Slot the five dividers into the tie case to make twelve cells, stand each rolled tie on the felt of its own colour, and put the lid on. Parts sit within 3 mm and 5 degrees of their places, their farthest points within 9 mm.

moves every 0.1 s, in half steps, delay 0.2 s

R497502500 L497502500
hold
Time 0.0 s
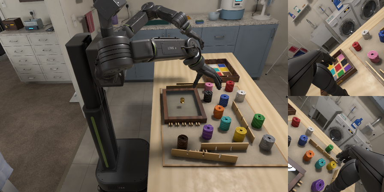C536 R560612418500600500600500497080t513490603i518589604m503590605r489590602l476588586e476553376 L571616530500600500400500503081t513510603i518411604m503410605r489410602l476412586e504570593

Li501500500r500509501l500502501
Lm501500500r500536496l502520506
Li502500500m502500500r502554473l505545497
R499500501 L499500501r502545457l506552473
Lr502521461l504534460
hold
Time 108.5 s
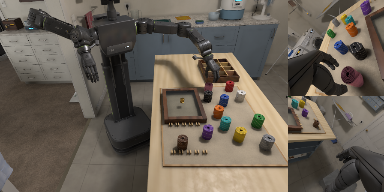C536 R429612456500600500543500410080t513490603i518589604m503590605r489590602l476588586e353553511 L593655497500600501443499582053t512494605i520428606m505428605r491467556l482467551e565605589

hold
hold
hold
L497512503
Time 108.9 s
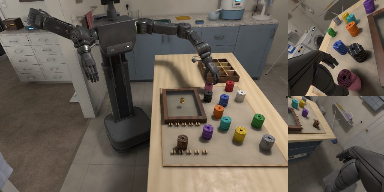C536 R429612456500600500543500410080t513490603i518589604m503590605r489590602l476588586e353553511 L592656496500600500441500581057t512496605i520426606m505426605r491467556l482468551e564605589

L496522504
L496532504
L496536501t500498500m500503500
L499534501t500495500i500503500m500505500
L499530501
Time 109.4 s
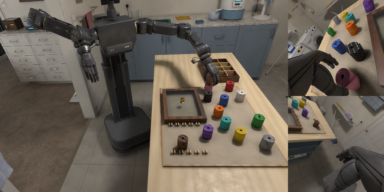C536 R429612456500600500543500410080t513490603i518589604m503590605r489590602l476588586e353553511 L592659496500600500441500581057t512496605i520426606m505426605r491467556l482468551e564606589

Lt500496500m500505500
Lt500496500i500503500m500505500
Lt500496500i500503500m500505500
Lt500501500i500503500m501500500
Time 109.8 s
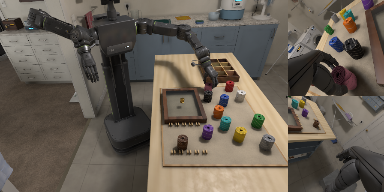C536 R429612456500600500543500410080t513490603i518589604m503590605r489590602l476588586e353553511 L592663496500600500441500581049t513491605i520429606m505431605r491467556l482468551e564608588

Li500504500
hold
Lt500499500i500500499m500501500
Lt500494499i500502499m499504499r500500499l500500499
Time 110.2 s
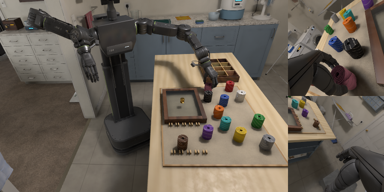C536 R429612456500600500543500410080t513490603i518589604m503590605r489590602l476588586e353553511 L592663496500600500441500581047t513492605i520432605m506432606r491467556l482468551e564608588

L499500501t501489499i500504499m499506499r500500497l501500498
L499486501t501488499i499506500m500506499
L500468503m500506499l501500498
L505440506t500487499i499507500m500508499r500500498l501500498
L514418515500498500500r500500498
L532404528500492500500i500507499r500500498l500500498
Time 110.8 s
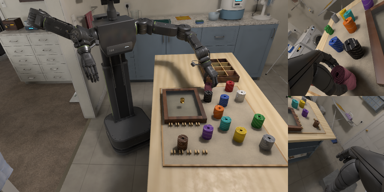C536 R429612456500600500543500410080t513490603i518589604m503590605r489590602l476588586e353553511 L592661496500600500441500581044t513490604i520433605m505433605r492467553l483467548e564607589

L552406544500482503500
L575422564500472500500m500507498r500500498l500500498e509468533
L595444579500464500500e507474537
L607468589500460500500e506480538
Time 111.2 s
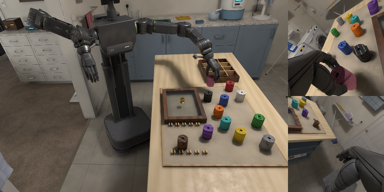C536 R429612456500600500543500410080t513490603i518589604m503590605r489590602l476588586e353553511 L597647500500600500437500578044t512490605i520434605m505434606r492467551l482467546e565602593

L613484595500458500500i499505499r500499498l500499499
L615494598500458500500
L615500598500460500500
L614504596501462499500
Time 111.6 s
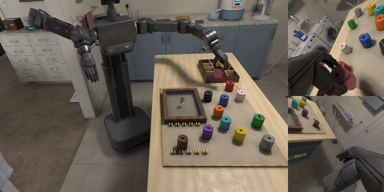C536 R429612456500600500543500410080t513490603i518589604m503590605r489590602l476588586e353553511 L611642511499600500425500566044t512490605i520434605m505434605r492467549l482467545e566600597

L613506595501464499500m500506499r500499499l500499499
L604512586501466499500
L591518577501466499500
L566526556501468499500
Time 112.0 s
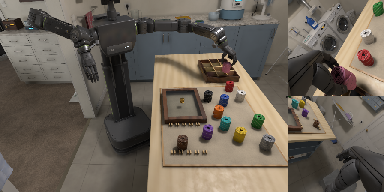C536 R429612456500600500543500410080t513490603i518589604m503590605r489590602l476588586e353553511 L631642527499600500412499547044t512490605i520434605m505434605r492465548l482466544e566600599

L541528535500470497500
L521522519
hold
hold
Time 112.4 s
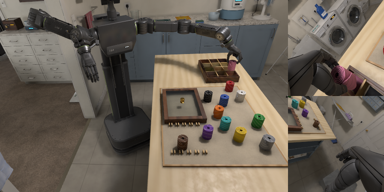C536 R429612456500600500543500410080t513490603i518589604m503590605r489590602l476588586e353553511 L641646535499600500405499532044t512490605i520434605m505434605r492465547l482466543e566601597

hold
hold
hold
hold
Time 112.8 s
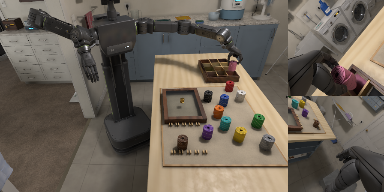C536 R429612456500600500543500410080t513490603i518589604m503590605r489590602l476588586e353553511 L642647536500600500404500529044t512490605i520434605m505434605r492465547l482466543e566601597

L497514500
L499530499
L499554499
L499570499e499518484
L497572500
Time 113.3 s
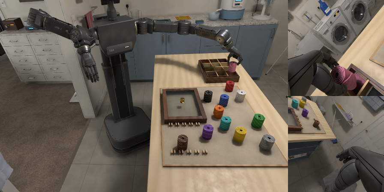C536 R429612456500600500543500410080t513490603i518589604m503590605r489590602l476588586e353553511 L642649536500600500404500529044t512490605i520434605m505434605r492465547l482466543e566602596

L499564501
L497550503
L499538501t500490499i500504500m500505499r500499500
L499526501t500497500i500501500m500502500
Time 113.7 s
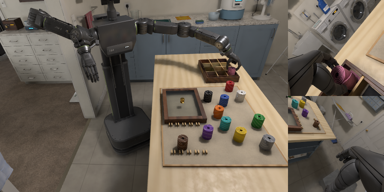C536 R429612456500600500543500410080t513490603i518589604m503590605r489590602l476588586e353553511 L642660536500600500404500529044t512490605i520434605m505434605r492465547l482466543e565606594

L499516501t500501500i500499500m500499500r500501500
Lt500501500i500499500m500499500r500501500
Lt500502500i500498500m500498500
Lt500502500i500498500m500498500
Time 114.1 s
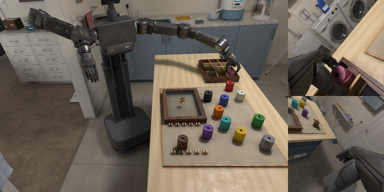C536 R429612456500600500543500410080t513490603i518589604m503590605r489590602l476588586e353553511 L642663535500600500404500529047t512492605i520432605m505432606r492465548l482466543e565607593

Lt500504500i500496500m500496500
Lt500502500m500496500
Li500498500m500496500
L499500501m500497500
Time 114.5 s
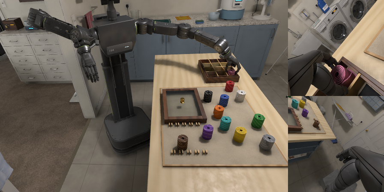C536 R429612456500600500543500410080t513490603i518589604m503590605r489590602l476588586e353553511 L642664536500600500404500529052t512494605i520429605m505430605r492465548l482466543e565607593

L499490501m500497500
L497476500
L493458498m500499500r500500501l500500501
L485446495t500501500i500498500l500501503
L469450488r500501505
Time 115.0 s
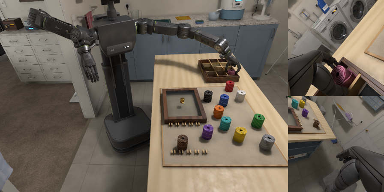C536 R429612456500600500543500410080t513490603i518589604m503590605r489590602l476588586e353553511 L642662535500600500404500529055t512495605i520428605m506426605r492465548l482466543e565606594

L457466480i500498500m500499500r500501504l501501505
L457486480
L465502483r500500502
hold
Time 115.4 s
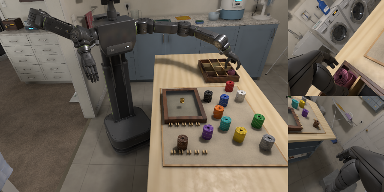C536 R429612456500600500543500410080t513490603i518589604m503590605r489590602l476588586e353553511 L637655533500600500404500529057t512495605i520426605m506426605r492466552l482467548e566604598

L489508497r500500502l500500501
L494504500
Lr500500502
hold
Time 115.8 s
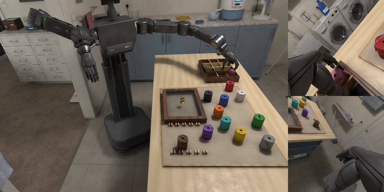C536 R429612456500600500543500410080t513490603i518589604m503590605r489590602l476588586e353553511 L634656532500600500404500529057t512496605i520426605m506425605r492466554l482467549e566604599

hold
B502499500
B507496500
B515491500
B524486500
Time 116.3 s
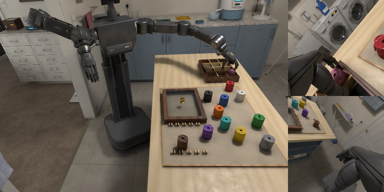C536 R429612455500600500543500410080t513490603i518589604m503590605r489590602l476588586e353553510 L634656531500600500404500529058t512496605i520426605m506425605r492466555l482467550e566604597

B532482500
B540478500
B546475500
B551472500
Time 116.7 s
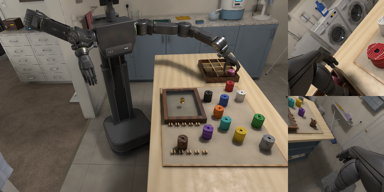C536 R428612443500600500543500410080t513490603i518589604m503590605r489590602l476588586e352553496 L633656519500600500404500529058t512496605i520426605m506425605r492466555l482467550e565604584

B554470500
B558468500
B560466501
B561466501
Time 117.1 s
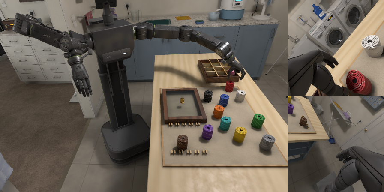C536 R427612419500600500543500410080t513490603i518589604m503590605r489590602l476588586e351553471 L632656495500600500404500529058t512496605i520426605m506425605r492466555l482467550e564604559

B560466500
L499500501 B558468500
B555469500
B550472500
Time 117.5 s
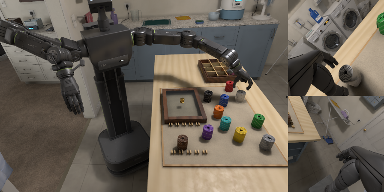C536 R426612391500600500544500410080t513490603i518589604m503590605r489590602l476588586e349553443 L630656467500600500404500529058t512496605i520426605m506425605r492466555l482467550e562604531

B545474500
B539478500
B533482500
B525487500
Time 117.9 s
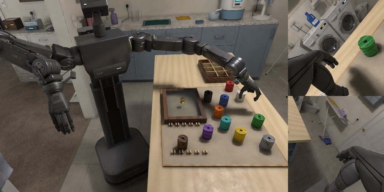C536 R424612370500600500544500410080t513490603i518589604m503590605r489590602l476588586e348553426 L629656446500600500404500529058t512496605i520426605m506425605r492466555l482467550e561604513

B516491500
B507496500
B502499500
B501500500
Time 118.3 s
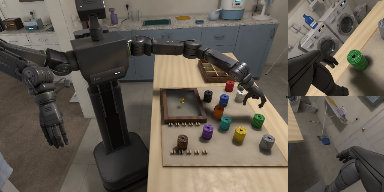C536 R424613357500600500544500410080t513490603i518589604m503590605r489590602l476588586e347553413 L628656433500600500404500529058t512496605i520426605m506425605r492466555l482467550e560604501

B502499500
B503498500
B504497500
B504497500
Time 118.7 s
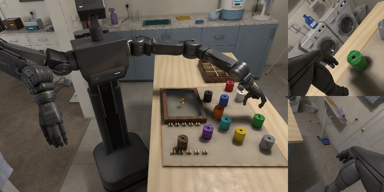C536 R424612357500600500544500410080t513490603i518589604m503590605r489590602l476588586e348553412 L628656433500600500404500529058t512496605i520426605m506425605r492466555l482467550e560604500

B505497500
B506497500
B507497500
B507496500
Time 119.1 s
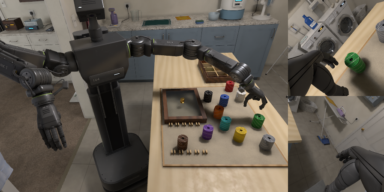C536 R423612355500600500544500410080t513490603i518589604m503590605r489590602l476588586e347553410 L628656431500600500404500529058t512496605i520426605m506425605r492466555l482467550e560604497

B508495500
B508495500
B509495500
B509495500
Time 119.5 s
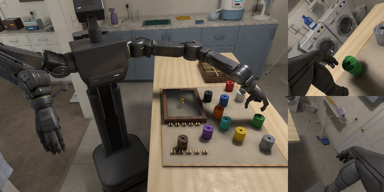C536 R423612351500600500544500410080t513490603i518589604m503590605r489590602l476588586e347553406 L628656427500600500404500529058t512496605i520426605m506425605r492466555l482467550e560604494

B510495500
B510495500
B510494500
B510494500
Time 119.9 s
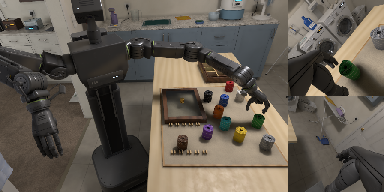C536 R423612347500600500544500410080t513490603i518589604m503590605r489590602l476588586e347553402 L628656423500600500404500529058t512496605i520426605m506425605r492466555l482467550e559604489

B510494500
B510495500
B510495500
B509495500
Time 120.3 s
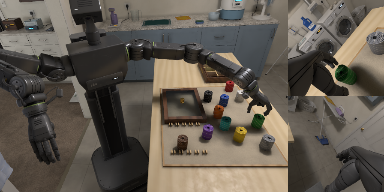C536 R423612342500600500544500410080t513490603i518589604m503590605r489590602l476588586e347553397 L627656418500600500404500529058t512496605i520426605m506425605r492466555l482467550e559604485

B509495500
B509495500
B509495500
B508495500
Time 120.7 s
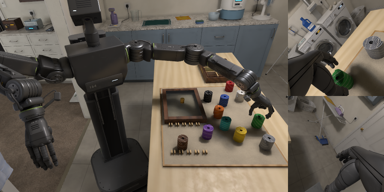C536 R423612338500600500544500410080t513490603i518589604m503590605r489590602l476588586e346553394 L627656414500600500404500529058t512496605i520426605m506425605r492466555l482467550e559604481

B507496500
B507496500
B506497500
B506497500
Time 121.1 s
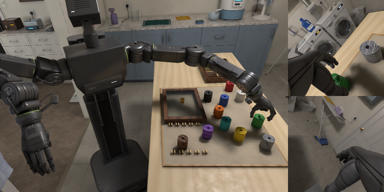C536 R422612334500600500544500410080t513490603i518589604m503590605r489590602l476588586e346553389 L627656410500600500404500529058t512496605i520426605m506425605r492466555l482467550e559604477

B505497500
B504497501
B503498501
hold
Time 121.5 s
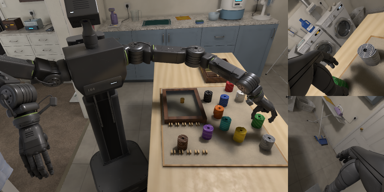C536 R422612331500600500544500410080t513490603i518589604m503590605r489590602l476588586e346553387 L627656408500600500404500529058t512496605i520426605m506425605r492466555l482467550e558604474

hold
hold
hold
hold
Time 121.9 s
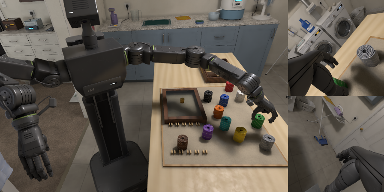C536 R422612331500600500544500410080t513490603i518589604m503590605r489590602l476588586e346553386 L627656407500600500404500529058t512496605i520426605m506425605r492466555l482467550e558604474

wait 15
L497490497
L498480489500502500500
L496472469500504500500
L494474443500508500500
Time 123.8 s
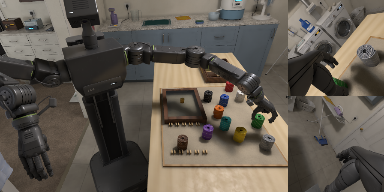C536 R422612331500600500544500410080t513490603i518589604m503590605r489590602l476588586e346553386 L627655407500600500404500529058t512496605i520426605m506425605r492466555l482467550e558604474

L492482418500512500500
L491492399500512500500
L491504399500514500500
L491516410499512499500
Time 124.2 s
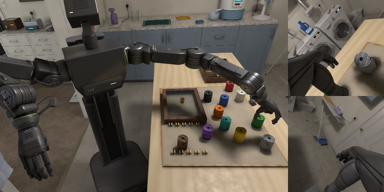C536 R422612331500600500544500410080t513490603i518589604m503590605r489590602l476588586e346553386 L626651399500600500405500533058t512496605i520426605m506425605r492466555l482467550e557603464

L492524436499512499500
L494528462499510499500
L496522481
L497514494
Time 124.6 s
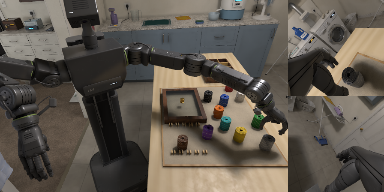C536 R422612331500600500544500410080t513490603i518589604m503590605r489590602l476588586e346553386 L625653385499600500408500539058t512496605i520426605m506425605r492466555l482467550e552605449

hold
hold
hold
L500510503
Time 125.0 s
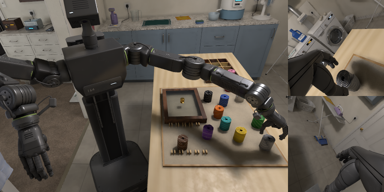C536 R422612331500600500544500410080t513490603i518589604m503590605r489590602l476588586e346553386 L625656384500600500409500541058t512496605i520426605m506425605r492466555l482467550e551606448

L500522506
L498532504
L498536504t500498500i500503500m500503500
L499534501t500496500i500506500m500505500
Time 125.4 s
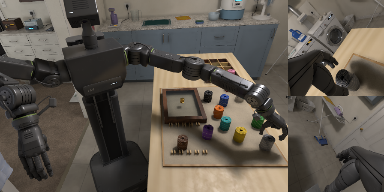C536 R422612331500600500544500410080t513490603i518589604m503590605r489590602l476588586e346553386 L625658384500600500409500541058t512496605i520426605m506425605r492466555l482467550e551607447

L499528501
L499520501t500496500i500505500m500505500
Lt500496500i500505500m500505500
Lt500496500i500505500m500505500
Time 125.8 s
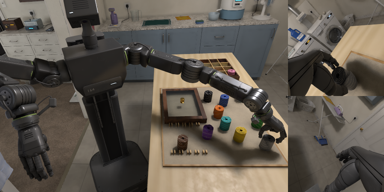C536 R422612331500600500544500410080t513490603i518589604m503590605r489590602l476588586e346553386 L625663384500600500409500541048t512492605i520432605m506430605r492466555l482467550e550609446

Lt500501500i499500500m500501500
Lt500495500i499501500m500502500
Lt501490499i499504500m500504499r500500498l500500498
Lt501487499i500506500m500505499
Lm500506499r500500497
L499498501t501487498i500507499m500507498l501500498
L499486501r500500498
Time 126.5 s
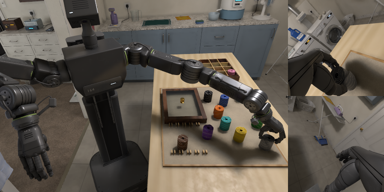C536 R422612331500600500544500410080t513490603i518589604m503590605r489590602l476588586e346553386 L625663384500600500409500541044t513490605i520434606m506433605r492466553l482467548e550609445

L499468501i499507499r500500498l501500498
L498440507t500487499m499506499r500500498l500500498
L497416517
L494396538r499500498l500500498e535450579
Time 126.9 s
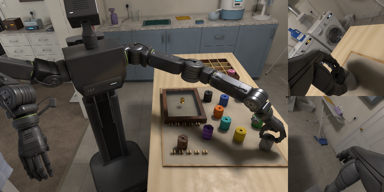C536 R422612331500600500544500410080t513490603i518589604m503590605r489590602l476588586e346553386 L625659384500600500409500541044t513490604i520434605m505433605r492467551l483467546e551608447

L492390565e541448603
L488406596e540456632
L484430621r500499499l500499499e531468651
L484458638501502501500
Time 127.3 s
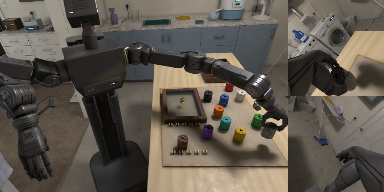C536 R422612331500600500544500410080t513490603i518589604m503590605r489590602l476588586e346553386 L624644391501600500409501541044t512490605i520434605m505433605r492467549l482467544e557601461

L482480648
L483492652
L482498654r500499499l500499499
L482500654
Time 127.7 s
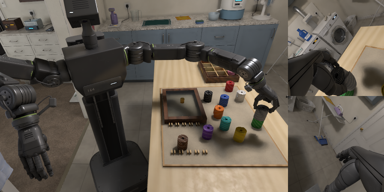C536 R422612331500600500544500410080t513490603i518589604m503590605r489590602l476588586e346553386 L622639412501600500409501541044t512490605i520434605m505433605r492466548l482466543e559598485

L480500655
L482504654
L483506652
L485512640r500499499
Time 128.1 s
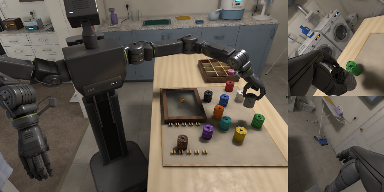C536 R422612331500600500544500410080t513490603i518589604m503590605r489590602l476588586e346553386 L620639435501600500409500541044t512490605i520434605m505433605r492465547l482465543e554597506

L486518623e454492589
L488524590500502500500
L491528558
L496524531
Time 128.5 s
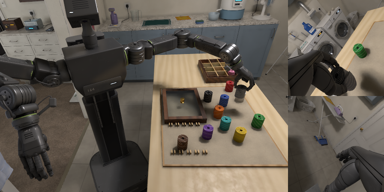C536 R422612331500600500544500410080t513490603i518589604m503590605r489590602l476588586e346553386 L618640452500600500409500542044t512490605i520434605m505433605r492464547l482465543e549595518

hold
hold
hold
hold
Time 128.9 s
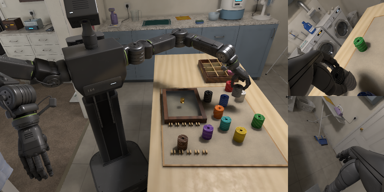C536 R422612331500600500544500410080t513490603i518589604m503590605r489590602l476588586e346553386 L618643457500600500409500542044t512490605i520434605m505433605r492464547l482465543e546595523

hold
B497502505
B490506519
B480512538
B472517553
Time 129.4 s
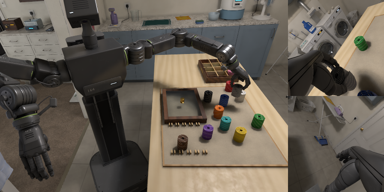C536 R425613331500600500545500411080t513490603i518589604m503590605r489590602l476588586e348553386 L618643462500600501409500541044t512490605i520434605m505433605r492464547l482465543e545595527

B468518558
L500502506 B471517552
B479512537
B490506519
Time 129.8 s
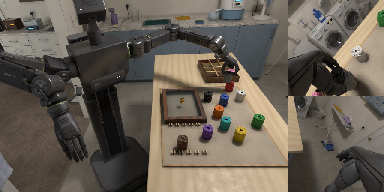C536 R447612349500600500558500419080t513490603i518589604m503590605r489590602l476588586e363553389 L618644507500600500403500526044t512490605i520434605m505433605r492464547l482465543e536595558

B494505515
B489511527
B480519545
B474523556
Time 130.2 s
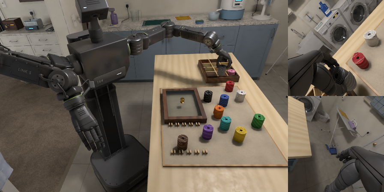C536 R456613352500600501563501423080t513490603i518589604m503590605r489590602l476588586e369553390 L616643521500600501402500520044t512490605i520434605m505433605r492464547l482465543e531595570

B474523556
B479519547
B487512529
hold
